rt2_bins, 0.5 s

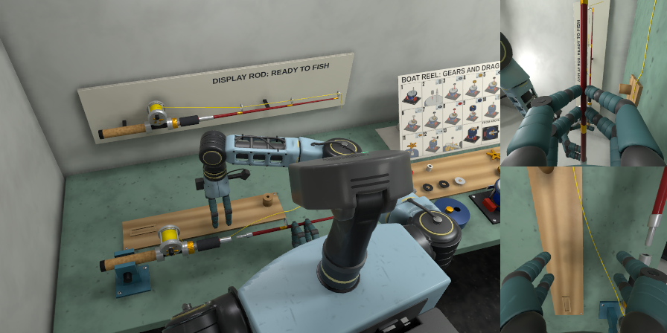R 499 48 121, 0 0 -100, -99 17 0, 91, tips 18 -54 131, 19 54 131, -19 54 131, -19 -54 131. L 360 -141 99, 93 -16 34, 34 -6 -94, 0, tips 18 8 130, 19 -8 130, -19 -8 131, -19 9 130. Base. Camera -202 275 995, 65 -30 -70, -42 -91 0

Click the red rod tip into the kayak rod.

0 128 128 128 128 128 128 46 128 128 128 128 128 128 128 128 128 128 128 128 129 134 129 126 128 128 255 128 128 128 128 128 128 128 128 128 128 128 128 128 128 128
